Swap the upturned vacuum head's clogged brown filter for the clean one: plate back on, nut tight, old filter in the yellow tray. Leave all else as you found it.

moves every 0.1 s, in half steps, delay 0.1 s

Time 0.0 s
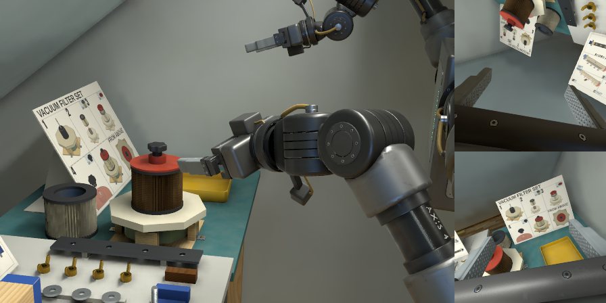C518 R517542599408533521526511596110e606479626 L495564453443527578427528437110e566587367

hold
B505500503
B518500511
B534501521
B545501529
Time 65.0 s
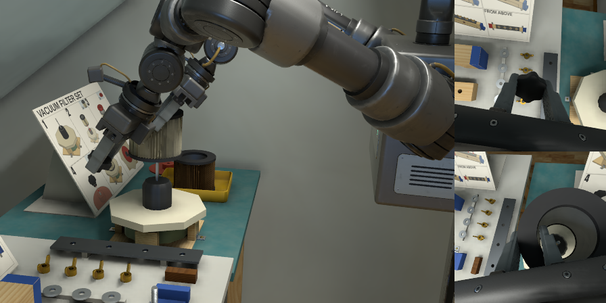C518 R462583536437576486478500598028e524506599 L445582480447584511527504596035e501506417

R503528500
hold
R503498500
hold
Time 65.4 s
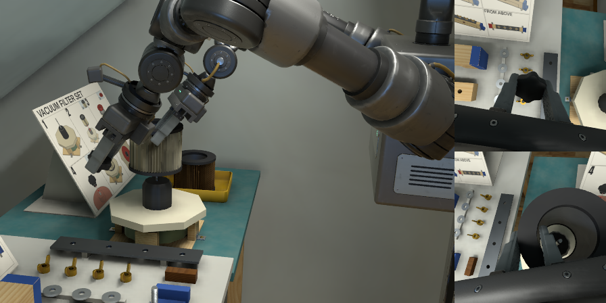C518 R463585536437576486478500598028e523509599 L445582480447584511527504596035e501506417

hold
R502520501501500498500
R504544501
R503570500501500498500e481540491
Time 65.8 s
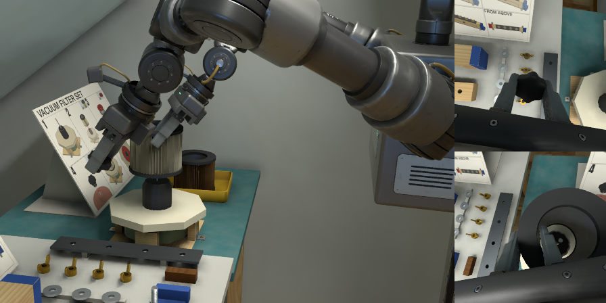C518 R463589536437577487478499598028e522511599 L445582480447584511527504596035e501506417

R501582498e478550492
R500576500e481548494
R502558501
R502540501
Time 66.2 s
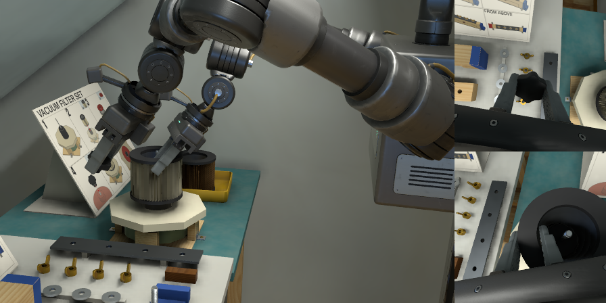C518 R463605536438577487478499598028e518521598 L445582480447584511527504596035e501506417

R503530500
R503518500
hold
hold
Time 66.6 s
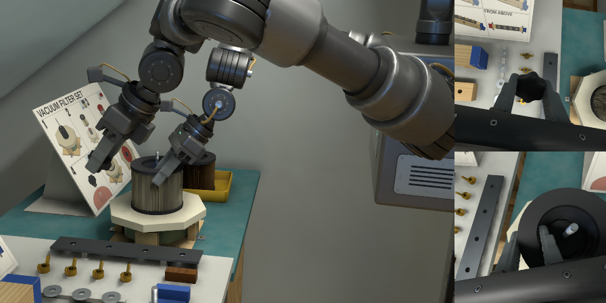C518 R463608536438577487478499598028e517523598 L445582480447584511527504596035e501506417

hold
R500504500500500500517
hold
hold
hold
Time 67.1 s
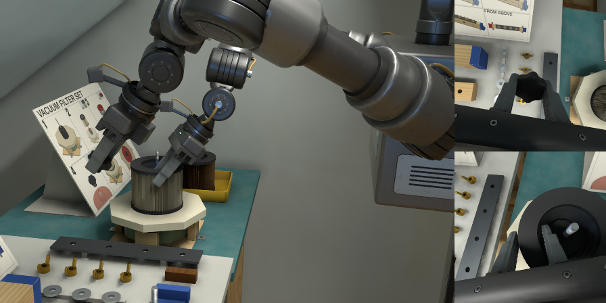C518 R463609536438577487478499598045e517524597 L445582480447584511527504596035e501506417

R499496502
R500478500
R500454500
R500426503500502500500
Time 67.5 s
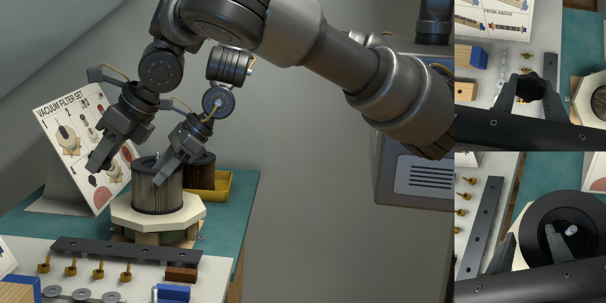C518 R463604536438577487478499598045e518521598 L445582480447584511527504596035e501506417

R499410513498504499500
R499414541500510497500
R498434572500518497500e533448539
R494472595500524497500e528472548
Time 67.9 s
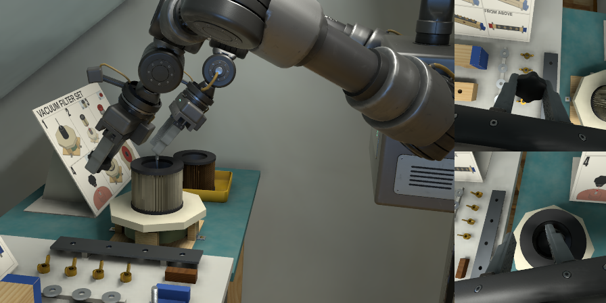C518 R463588543438578491485500599045e524509603 L445582480447584511527504596035e501506417

R494506608498528499500e519498554
R494528614500528497500
R494532614500528497500
R494532611500528497500
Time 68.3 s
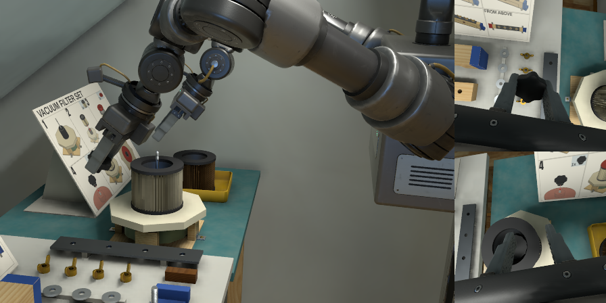C518 R462591566439579502505501600045e527511615 L445582480447584511527504596035e501506417

R496532608498530499500
R497534611500530497500e516522548
R497534611500528497500e517520544
R497534611500528497500e517522544
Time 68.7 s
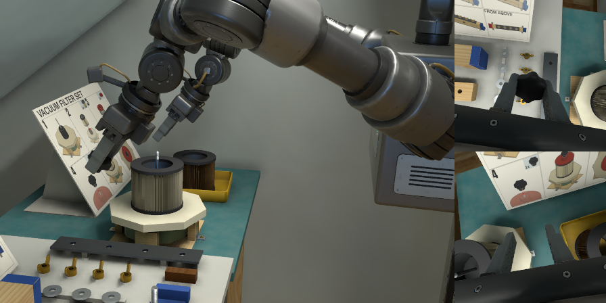C518 R461599592442580515527501596045e531516625 L445582480447584511527504596035e501506417

R497532611498528499500e517526544
R497532611498530499500e517528541
R498534612500530497500e517526536
R498534609500528497500
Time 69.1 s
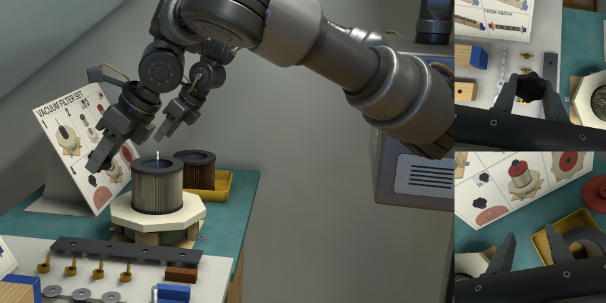C518 R460606615448581526547502588045e534521634 L445582480447584511527504596035e501506417

R496532608500528497500
R496532608500528497500
R497532611498528499500
R498532609500528500500
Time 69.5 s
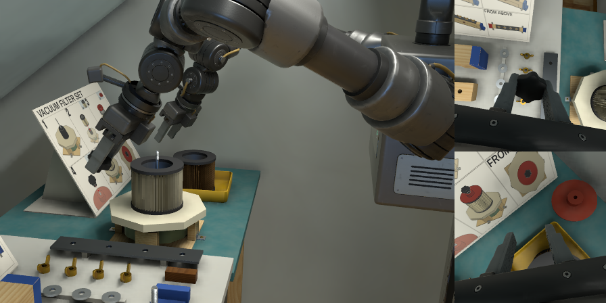C518 R459612634455582534562501579045e537528640 L445582480447584511527504596035e501506417

R499532611501528498500e505524512
R498532607500528497500e498538509
R498534604498528499500e501548511
R501552588498524499500
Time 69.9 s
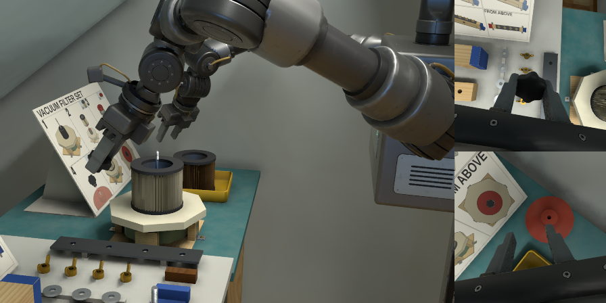C518 R459619657464583542576501565045e537536642 L445582480447584511527504596035e501506417

R499564571501518498500
R498562538501510498500
R500548516
R499526502
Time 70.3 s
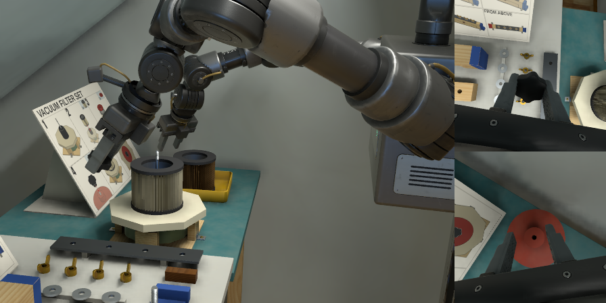C518 R459631667469584545582500558045e535545641 L445582480447584511527504596035e501506417

hold
hold
hold
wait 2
R501516498499500502513
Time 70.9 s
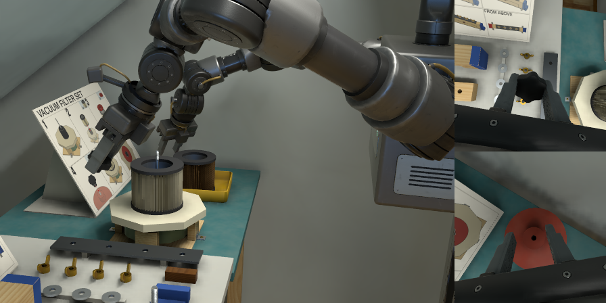C518 R459632667468584545581500558045e535546641 L445582480447584511527504596035e501506417

R503532497
R503538500
R501536498
R500532497
